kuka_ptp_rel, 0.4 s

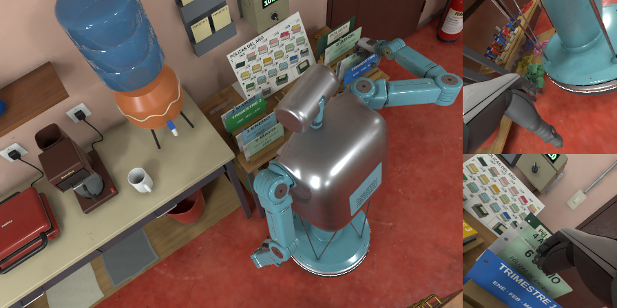R joints 108 139 -107 124 81 -29 -3, 302 -567 914, 30 -6 -95, 93 -20 31, 0, tips 18 53 118, 22 65 127, 4 65 128. L joints -17 14 8 52 83 -39 -128, 104 322 407, -8 12 -99, -57 81 14, 96, tips 15 12 123, 21 -106 124, 4 -106 125. Torso joints 242. Base. Camera -331 558 2327, 44 -23 -87, -69 -70 -17

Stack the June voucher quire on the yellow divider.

R: PTP_REL {A1 -7.01, A2 -13.53, A3 20.14, A4 -5.04, A5 5.20, A6 -22.19, A7 10.01}
R: SET_thumb({thumb_x 0.0, thumb_y -1.3, thumb_z 1.3})
R: SET_middle({middle_x -0.2, middle_y 1.6, middle_z 1.8})
L: PTP_REL {A1 -0.03, A2 0.01, A3 0.00, A4 0.07, A5 -0.02, A6 -0.01, A7 0.05}
